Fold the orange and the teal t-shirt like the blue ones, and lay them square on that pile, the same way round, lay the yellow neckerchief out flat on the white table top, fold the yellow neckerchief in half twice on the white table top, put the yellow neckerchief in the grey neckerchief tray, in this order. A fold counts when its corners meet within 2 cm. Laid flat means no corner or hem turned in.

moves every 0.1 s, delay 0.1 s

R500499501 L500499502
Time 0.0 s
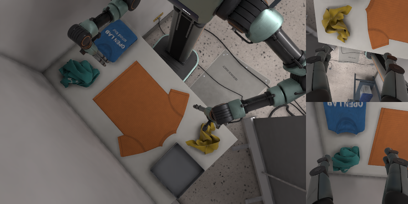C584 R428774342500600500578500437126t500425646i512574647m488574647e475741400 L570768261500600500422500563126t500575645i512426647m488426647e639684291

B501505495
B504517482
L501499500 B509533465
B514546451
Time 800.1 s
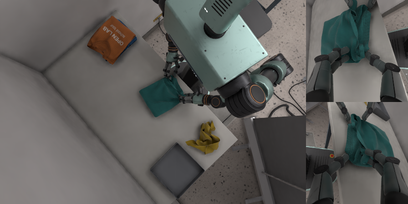C584 R532824325499556417429441461039t500471645i512527646m488528646e574726397 L550823292431569521571559539038t500529645i512473646m488473647e635723308

R504500501 L504500501
R503499501 L503500501
R502498501 L503499501
R503495502 L504496500
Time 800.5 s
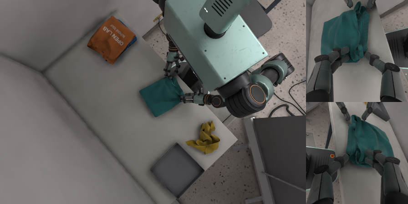C584 R533823325499556417429441461039t500471645i512527646m488527646e574726398 L551823293431569521571559539038t500528645i512473646m488473647e636722308

R504493502 L505493500
R504491502501500498500 L506491500502500498500
R503490502503500494500 L505491499504500495500
R500491501505500491500 L503492498506500491500
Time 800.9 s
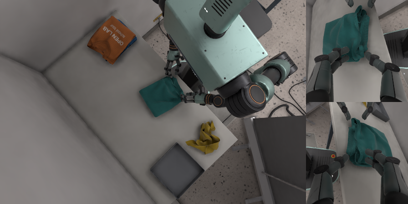C584 R534820326500557418428443461039t500471645i512527646m488527646e576723399 L552819293433570522572557540038t500528645i512473646m488473647e637719308

R499494500506500489500 L501494497507500489500
R499495499507500488500 L500495496507500488500
R499495499507500487500 L499496496508501488500
R499495499507500487500 L499496496508501488500
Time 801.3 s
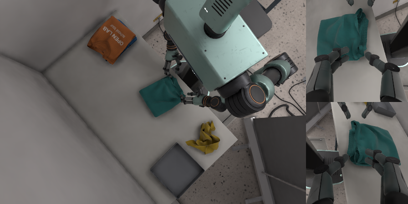C584 R533817327510563423420459456039t500471645i512527646m488527646e576722399 L552816292444578529580541544038t500528645i512473646m488473647e638720307

R498495500507500487500 L499496495508500487500
R498495499507500487500 L498496494508500487500
R497496499507500488500 L497497494508500488500
R498497499506500489500 L497498494507501490500
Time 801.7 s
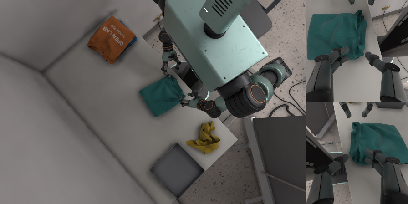C584 R532815327522568430414479453039t500471645i512527646m488527646e575724399 L551814290459582539586520547038t500528645i512473646m488473647e635725304

R498498498505500491500 L498498495505501492500
R499499498503500494500 L499499497503500494500
R500499499502500497500 L500499498502500497500
L501500499501500499500
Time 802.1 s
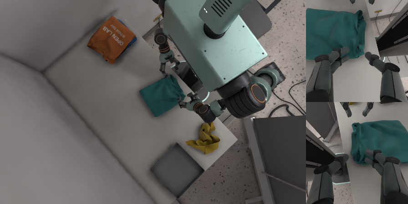C584 R531814327530569434412492452039t500471645i512527646m488527646e572728398 L550814289468584544587508548038t500528645i512473646m488473647e632731301

hold
hold
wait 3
R502501498
hold
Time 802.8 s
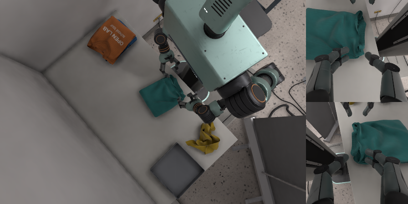C584 R531814327530569435412493452039t500471645i512527646m488527646e572728398 L550813289468584545587507548038t500528645i512473646m488473647e631732301

hold
hold
R502502499t500499500i500501500m500502500 L502503500t500504500i500496500m500496500
R502504497499500502500 L501505502499500501500
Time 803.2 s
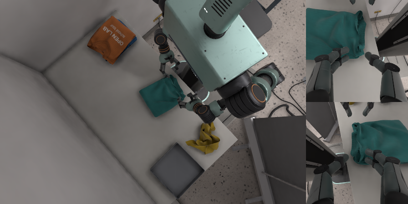C584 R531814326530569435412493452039t500471645i512527646m488527646e572728398 L550813289468584545587507548038t500528645i512473646m488473647e631732301

R502507495498500504500 L500508504498500503500i500496500
R502510494498500507500 L500511505497500504500
R502512493498500508500 L500513506497500505500
R502513494498500508500 L500514505497500505500
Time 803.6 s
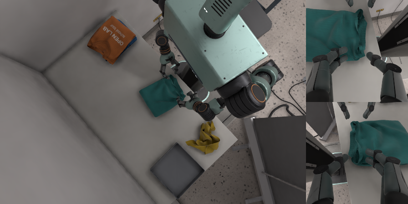C584 R531817324525570433413486452041t500471645i512528646m488529646e573728396 L549817291465584542587512548046t500532645i512469647m488469647e630731304

R501513495498500508500 L501514503497500505500
R502513497498500506500 L501514502497500504500
R502514499499501504500 L501515501
R501514500 L501515500
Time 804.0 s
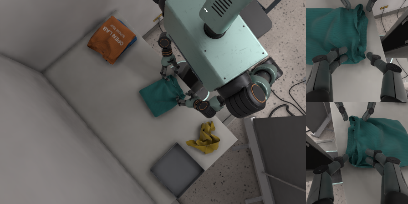C584 R531822323519570431415476453041t500471645i512528646m488529646e574729393 L548822292460583539586519547046t500532645i512469647m488469647e629730306

R501511500 L502511499
R501508499 L502508499
R502505499 L502505499
R502504500m500499500 L501504500
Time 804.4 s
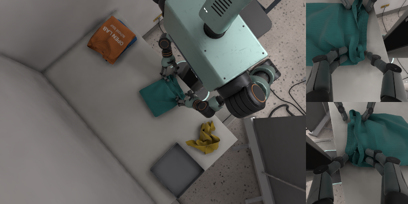C584 R531826323518570431415476454041t500471645i512528646m488529646e572731393 L548826292460583539586519547046t500532645i512469647m488469647e628732305

L502504500
Rt500499501
Rt500498501 Lt500501501m500501500
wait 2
Rt500497501 Lt500502501
